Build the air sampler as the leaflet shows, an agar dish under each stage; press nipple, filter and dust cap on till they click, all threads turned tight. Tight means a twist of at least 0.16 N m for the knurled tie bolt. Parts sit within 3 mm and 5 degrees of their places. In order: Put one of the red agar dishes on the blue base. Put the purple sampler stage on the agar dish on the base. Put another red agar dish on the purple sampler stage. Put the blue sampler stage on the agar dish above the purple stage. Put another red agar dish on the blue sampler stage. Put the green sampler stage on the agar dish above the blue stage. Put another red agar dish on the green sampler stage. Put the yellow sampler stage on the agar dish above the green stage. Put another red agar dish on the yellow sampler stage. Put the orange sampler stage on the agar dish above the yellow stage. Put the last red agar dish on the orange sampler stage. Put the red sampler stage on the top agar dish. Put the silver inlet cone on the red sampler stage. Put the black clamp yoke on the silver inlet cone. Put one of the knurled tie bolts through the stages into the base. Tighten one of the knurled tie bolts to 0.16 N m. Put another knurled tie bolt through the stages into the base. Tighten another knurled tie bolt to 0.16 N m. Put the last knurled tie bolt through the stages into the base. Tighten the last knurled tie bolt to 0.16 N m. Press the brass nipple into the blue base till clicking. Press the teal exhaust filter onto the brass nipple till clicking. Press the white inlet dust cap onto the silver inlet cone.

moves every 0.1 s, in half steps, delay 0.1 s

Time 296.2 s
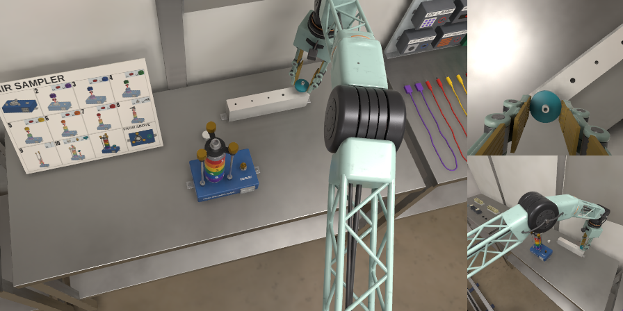C565 R570790452496600494414500551044e565665346

R465478451
R449490428
R438498415
R438498411
R438500411
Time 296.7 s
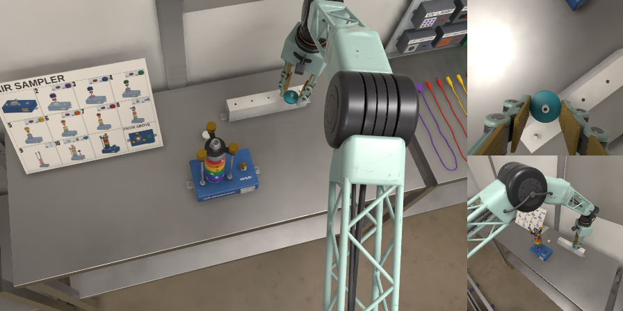C565 R557787434497600497414499551044e557641336

R437500409
R438500411
R438500411
R438502413
R438502413
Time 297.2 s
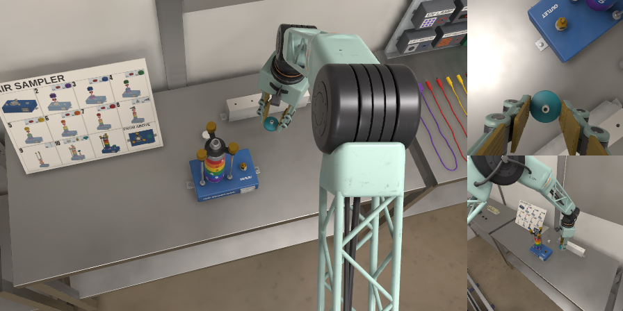C565 R541788410497600496414499551044e548623326

R438502411
R438502413
R444502425
R454506437
R471512462
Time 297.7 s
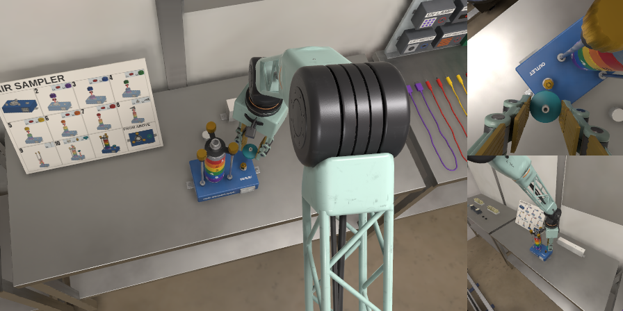C565 R526789388497600496414500551044e538613318

R487516482
R495512495
R500504500
hold
hold
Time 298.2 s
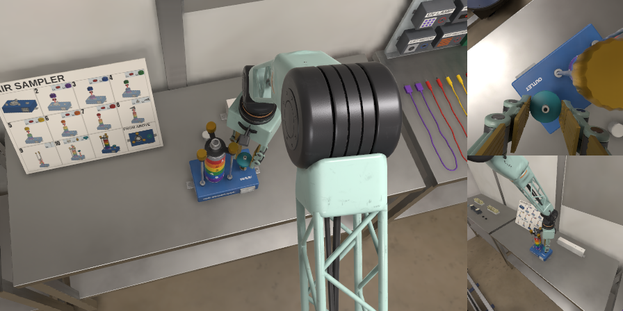C565 R524791386496600494414500551044e537614318

R500506500
R500512500
R500514500
R500510500
R500508500
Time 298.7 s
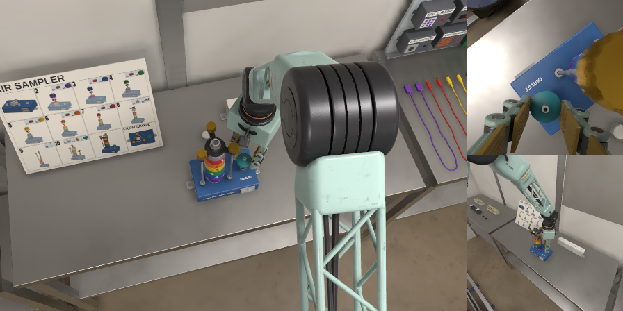C565 R524793386496600494414500551044e537615320

R500512500
R500512500
R500510500
R500510500
R500514500
